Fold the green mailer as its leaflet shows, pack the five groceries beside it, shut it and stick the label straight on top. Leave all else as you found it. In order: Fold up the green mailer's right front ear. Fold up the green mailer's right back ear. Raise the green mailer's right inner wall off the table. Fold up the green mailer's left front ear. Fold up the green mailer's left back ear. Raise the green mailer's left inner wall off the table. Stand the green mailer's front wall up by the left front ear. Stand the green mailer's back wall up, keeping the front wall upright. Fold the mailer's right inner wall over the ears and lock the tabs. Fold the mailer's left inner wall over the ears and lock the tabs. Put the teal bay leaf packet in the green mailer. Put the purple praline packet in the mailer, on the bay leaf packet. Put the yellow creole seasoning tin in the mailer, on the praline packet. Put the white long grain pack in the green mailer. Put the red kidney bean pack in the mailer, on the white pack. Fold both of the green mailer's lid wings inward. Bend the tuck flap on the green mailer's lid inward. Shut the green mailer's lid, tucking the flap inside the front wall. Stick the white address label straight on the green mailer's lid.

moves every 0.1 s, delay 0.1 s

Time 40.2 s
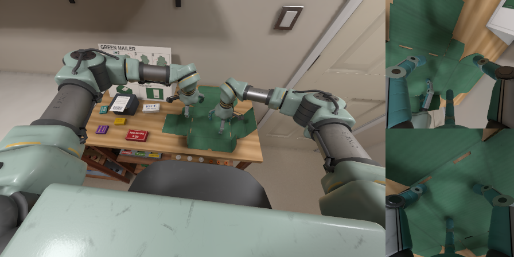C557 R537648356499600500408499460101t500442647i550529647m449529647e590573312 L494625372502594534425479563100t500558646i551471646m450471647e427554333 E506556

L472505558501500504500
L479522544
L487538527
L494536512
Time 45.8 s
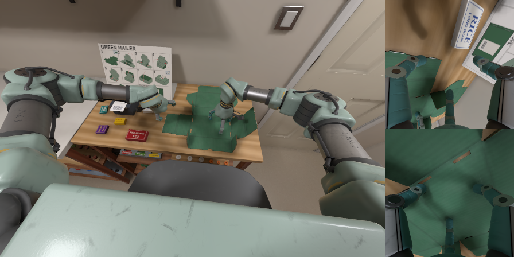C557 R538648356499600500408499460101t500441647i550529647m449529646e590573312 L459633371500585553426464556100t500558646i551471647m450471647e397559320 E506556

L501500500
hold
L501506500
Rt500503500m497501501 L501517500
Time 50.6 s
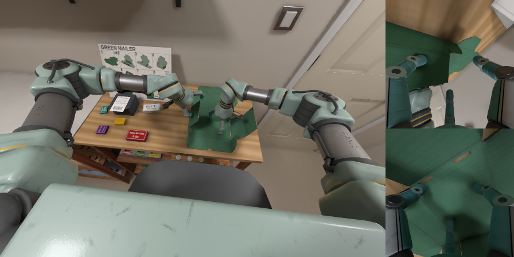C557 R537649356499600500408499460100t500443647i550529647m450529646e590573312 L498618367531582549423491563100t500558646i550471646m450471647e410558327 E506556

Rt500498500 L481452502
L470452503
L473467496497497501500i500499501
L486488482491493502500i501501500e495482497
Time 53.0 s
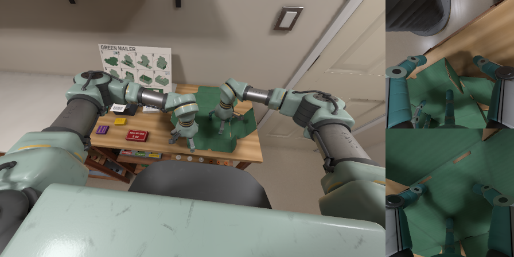C557 R537649356499600500408499460101t500442647i550529646m449529646e590573312 L493640325500600500401500515100t500558646i551471647m450471647e424568330 E506556

Lt500478500i484509500m516509500
Lt500484503i489506502m511506502
Lt500487503i485509500m515508500
Rm500502501 Lt500487502i486508499m514508499
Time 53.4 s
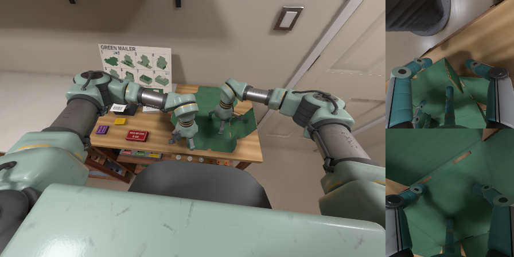C557 R537649356499600500408499460101t500442646i550529646m449529646e590573312 L493640325500600500401500515074t500542648i540477648m460477648e424568330 E506556

Lt500484500i486508498m514508498
Lt500482499i487507498m513507498
Lt500482497i488507498m512507498
Lt500482496i489507498m511507498
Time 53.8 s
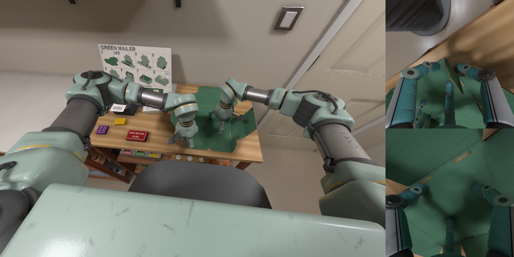C557 R537649356499600500408499460101t500442646i550529646m449529646e590573312 L493640325500600500401500515037t500524649i524486646m476486646e424568330 E506556

Rm500501501 Lt500482496i489507498m511507498
Lt500487496i489506497m511506497
Li489506496m511506496
Lt500490495i488508495m511507496
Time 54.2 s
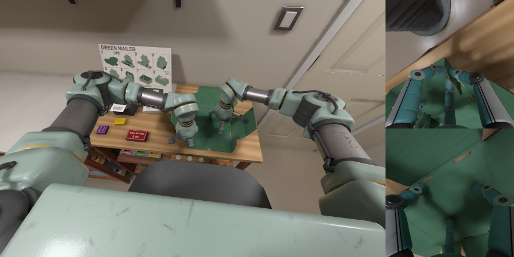C557 R537649356499600500408499460101t500442646i550529646m449529646e590573312 L493640325500600500401500515008t500507646i513491644m488492644e424568330 E506556

Ri493500501 Lt500486493m510508495
Rm500501502 Lt500484491m510510494
Rt500500501 Lt500481490
L500498501t500480488
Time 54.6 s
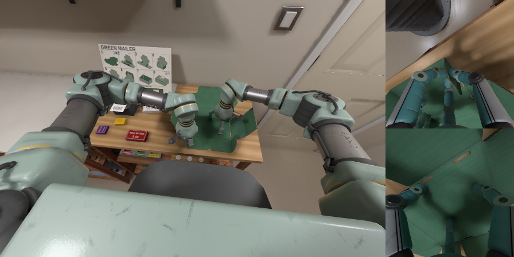C557 R537649356499600500408499460101t500442646i550529646m449529647e590573312 L493640326500600500401500515003t500506646i508492644m492493643e424568330 E506556

L500496502t500478487
Rm500501501 L501492508
L502488514
L504486523
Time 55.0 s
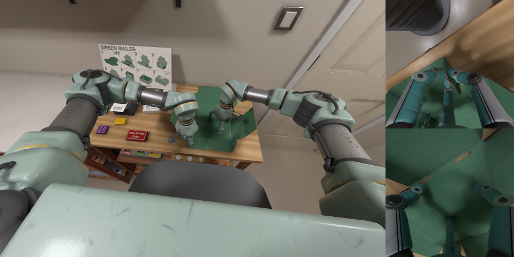C557 R537649356499600501408499460101t500442647i550529646m450529647e590573312 L493639327500600500401500515003t500504646i508490644m492491644e424567331 E506556

L507487530
Rt500500499m501501500 L508491535
Ri495498502m503502500 L508496538
Ri497498502m504503500 L507503537
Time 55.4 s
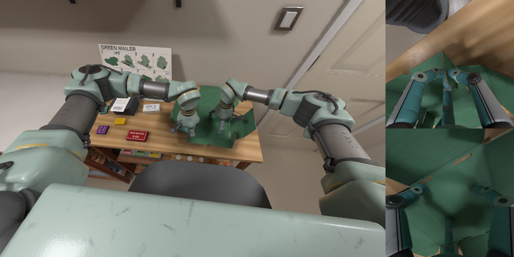C557 R538649356499600501408499461101t500442647i548531646m446527647e590573312 L494636336499600499401500515002t500503645i507490644m494489644e426564332 E506556

Ri497497502m505504500 L505510533t500500498
Ri498497502m506504500 L504514527t500500497
Ri499497502 L502517520t500500496m505515494
Rt500501501m506503501 L501514512t500495494i493505496m504510495
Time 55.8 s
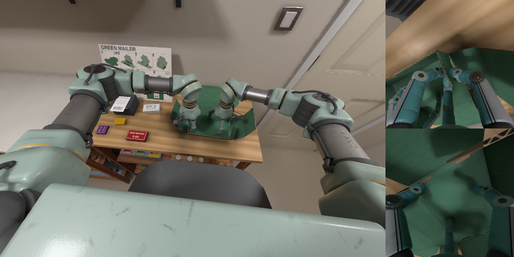C557 R537649356499600500408499461101t500441646i547530646m447529646e590573312 L496638347500600500401500515001t500508645i508494643m495493643e429564332 E506556

Ri500497502m506503501 Lt500489493m505508495
Ri500496502m507503501 Lt500487493i495504497
Ri501496502
Rt500501500m507502501
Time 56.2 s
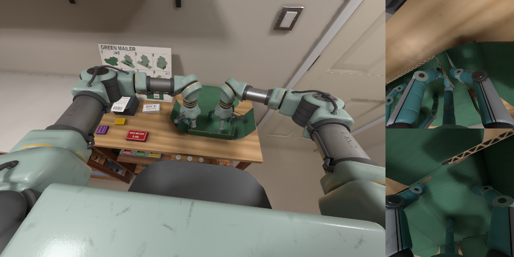C557 R537649356499600500408499461101t500441647i548530647m449530646e590573312 L496640349500600500401500515000t500508643i507495642m495494642e430566332 E506556

Rt500502500i502496502
R502504496
R502492496i502496501 L500504499
R502474496i503496501m506501501
R501453497t500499500i503498500
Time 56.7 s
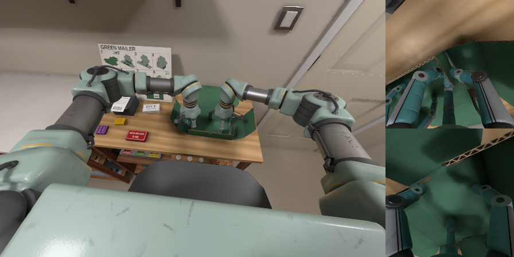C557 R537648355500600499408499461097t500443647i549527648m453532647e590573311 L496640349500600500401500515001t500508643i507494642m495493642e430565331 E506556

R500439498t500499500i501502499m497498500 L499503497
R499437497i500503499m495498500
R492452485500498500500m495498499
R483474467499496500500
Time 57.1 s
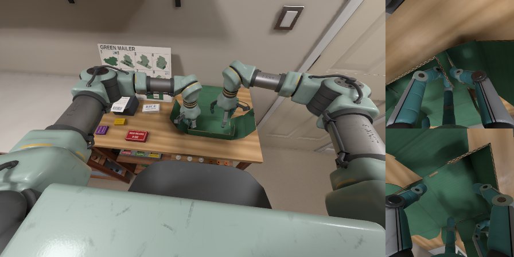C557 R537628354500600501408500460099t500442647i550528647m452529647e593561312 L496640349500600500401500515001t500508643i507494643m495493642e430565331 E506556

R482498459
R487513465
R495525479
R498533490
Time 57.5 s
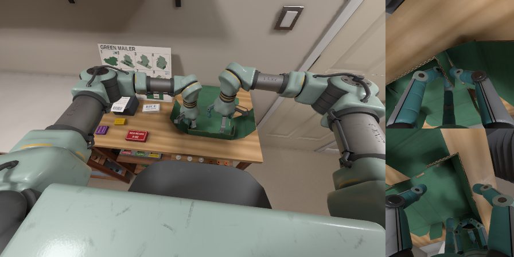C557 R532627342500600500410500457100t500442647i550529647m450529646e594559311 L496640349500600500401500515001t500508643i507494643m495493642e430566331 E506556

R500538498
R500539501
R500535503
R501528505
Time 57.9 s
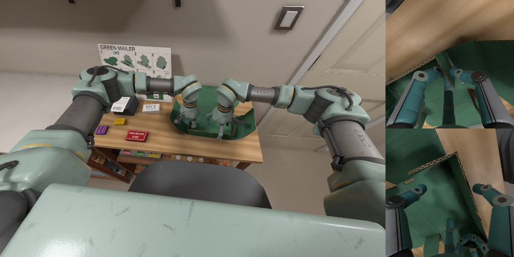C557 R532641342500600499410500457100t500442647i550529647m450529646e594568310 L496640349500600500401500515001t500508643i507494643m495493642e430566331 E506556

R501518507
R501511508
R500507506
R500507503
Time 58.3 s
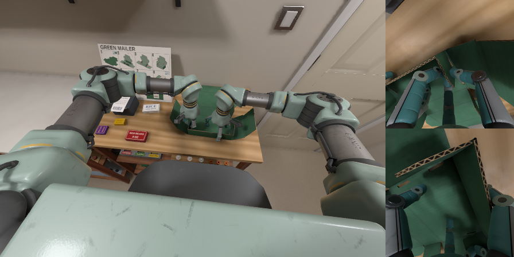C557 R532648344500600499410500457100t500442647i551529647m450529646e592573310 L496640349500600500401500515001t500508643i507494643m495493642e430566331 E506556

R500509501
R500511500
R500511500i497499500
R501511499m499501501
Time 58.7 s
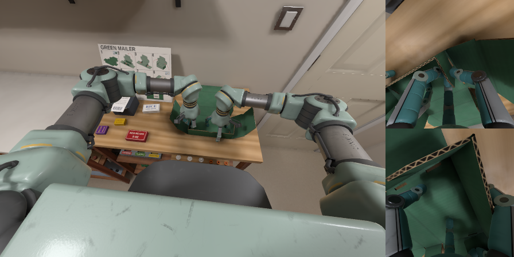C557 R532649345499600500410499457102t500442647i553530646m450528646e591574311 L496640349500600500401500515001t500508643i507494642m495493642e430566332 E506556

Ri495498500
Ri495498501
hold
Lt500495497i501500500m500502500
Ri496498501 Lt500509497i507496499m493496499
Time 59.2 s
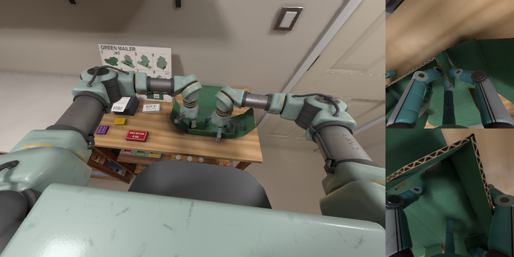C557 R532649346499600501410500457101t500442646i551530646m451529646e591574311 L496640350500600500401500515001t500508643i507494642m495493642e430566332 E506556

Rm498501501 Lt500509498
Ri495498501m498502502 Lt500510498i508496499m492497499
Lt500514502i510495501m490496501
Rm497502502 Lt500509503i512495502m488494502
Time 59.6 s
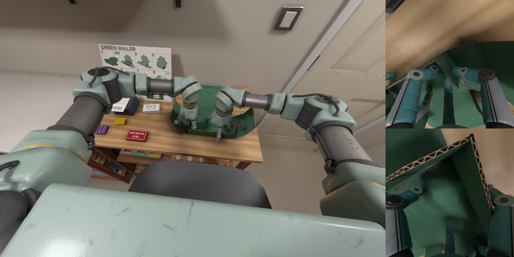C557 R532649346499600501409500458100t500442646i551530646m451528646e592574311 L496641349500600500401500515015t500516641i512491641m489490641e430566332 E506556

Lt500504504i514494504m491495503
Lt500499502i516494504m495497502
Ri495497502m497503501 Li518493505
Rt500502501 Li518494504
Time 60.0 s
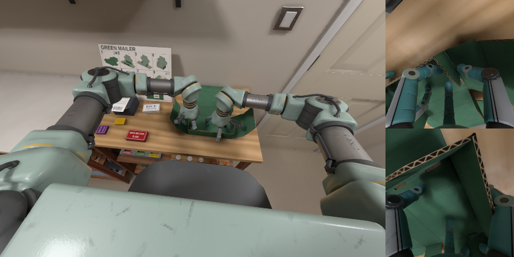C557 R532649346498600502410499457101t500441646i551530646m451528647e592575310 L496641350500600500401500515034t500524645i520487643m478484644e430566332 E506556

Ri494496502m497504501 Li517494503
Ri492495502 Li515495501
Rm496505501 Li512497499
Rt500503500i491494502 Li509498497
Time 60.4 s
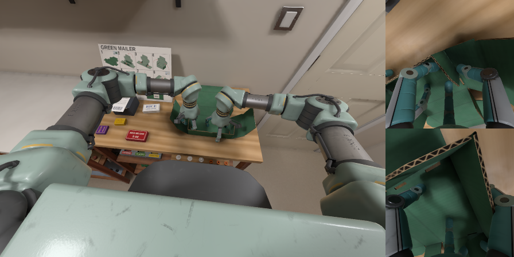C557 R532649345499600502410500457102t500441647i553531646m450527647e592574310 L496641350500600500401500514039t500524645i527484646m477484644e430566332 E506556

R502511501i490494502m496506501 Li507498497
Ri494496501m501502500 L501497509500502500500i507498498
R501511500497500498500t500505500i492496501m507497500 L502493528500505500500i506498500
R501511500t500506500i493496500m509495499 L502490545500507500500i504499503
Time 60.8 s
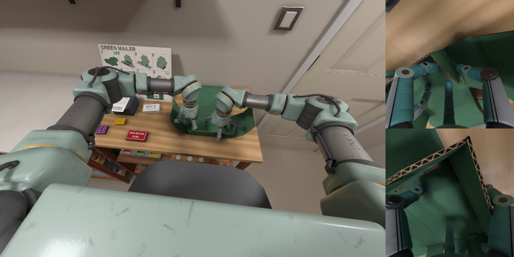C557 R532649346499600503410500457100t500442647i550529647m450529647e592574310 L496641352500600500401500515040t500524645i529483642m477484644e430566332 E506556

L503489554501508500500t500501501i496502503m500501501
Rt500504500i496498500m508495500 L504492555501508500500t500502502i494503503m500502502
Rt500502501i499500501m505496501 L505495555501509500500i494503502
Rt500501500i500501500m504497501 L505498551500509500500
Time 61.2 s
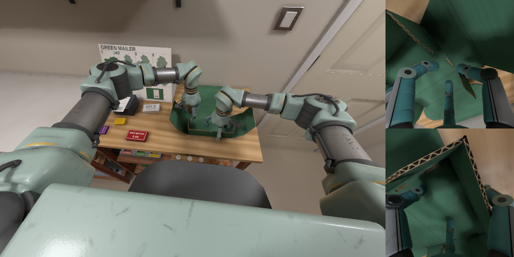C557 R532649346500600502410500457096t500444646i548526646m451529646e591574311 L498638370500600500403500525040t500525646i527484646m477485646e438563333 E506556

Rt500500501i501502500m503498501 L505501546500508500500t500501500
Rt500499500i501502500m502498501 L505502540501507500500
L503501526501505500500
Ri500501501m501498501 L501500513
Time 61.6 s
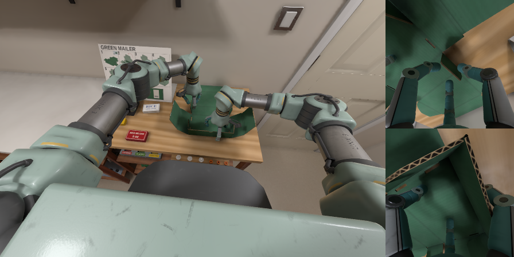C557 R532649346500600502410500457099t500444646i551529646m451529646e591574311 L499638386500600499406500534038t500526646i525486646m477486646e454563333 E506556

Rm501499501
Rt500498500
hold
hold
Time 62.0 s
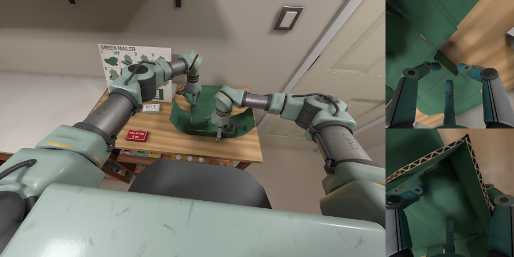C557 R532649346499600502410500457101t500443646i553530646m451529646e591574311 L499638388500600500406500535038t500526646i525486646m477486646e459564333 E506556

Ri498500500
Rm500499501
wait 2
Lt500491503i512493501m507505502
Lt500488501i517490503m511507497
Lt500486499i517490502m513508496
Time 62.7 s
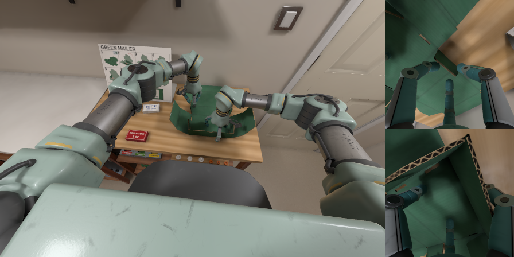C557 R532649346499600502410500457101t500443646i553530646m450529646e591574311 L499638388500600500406500535037t500522648i530483647m480488647e459564333 E506556

Lt500483495i517490500m514508493
Li517490499m512507495
Lt500491497i517490498m511507495
Lt500489494i517490496m511508494
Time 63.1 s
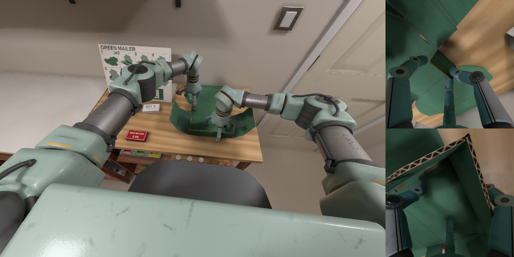C557 R532649346499600502410500457101t500443646i553531646m450529646e591574311 L499638388500600500406500535035t500508646i552470648m493494643e459564332 E506556

L500500498t500485492i517490495
Lt500482490i517490494
Lt500481489i517490493
Lt500481489i516491491
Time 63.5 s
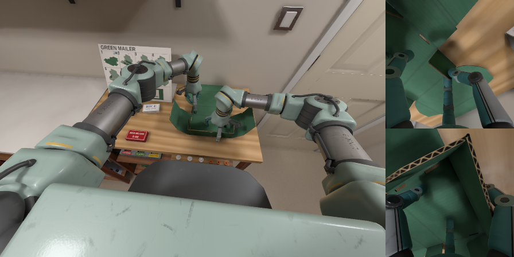C557 R532649346499600502410500457101t500443646i553531646m451529646e591574310 L499638388500600500406500535049t500504645i572458643m494491643e459564332 E506556

Lt500482489i514492492
hold
hold
hold
